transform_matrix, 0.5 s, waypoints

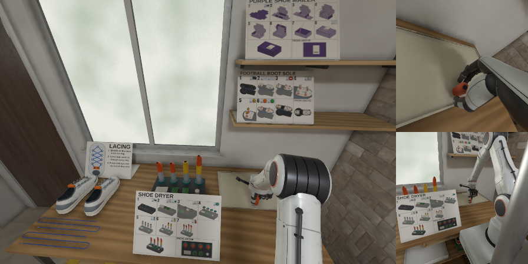R 686 -160 42, 0 0 -100, 79 -62 0, 46, tips 21 31 176, 34 98 178, 9 99 178, -14 57 94, -30 56 85. Base. Camera 33 163 854, 89 7 -46, 8 -100 0
matrix: 0.617 0.787 0.003 0.686 0.787 -0.617 0.003 -0.160 0.004 0.001 -1.000 0.042; gripper: 0.046; thumb: 0.021 0.031 0.176; index: 0.034 0.098 0.178; middle: 0.009 0.099 0.178; ring: -0.014 0.057 0.094; little: -0.030 0.056 0.085
base: 0.000 0.000 0.000

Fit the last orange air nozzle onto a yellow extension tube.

matrix: 0.617 0.787 0.003 0.686 0.787 -0.617 0.003 -0.161 0.004 0.001 -1.000 0.042; gripper: 0.031; thumb: 0.021 0.037 0.176; index: 0.034 0.088 0.178; middle: 0.009 0.089 0.178
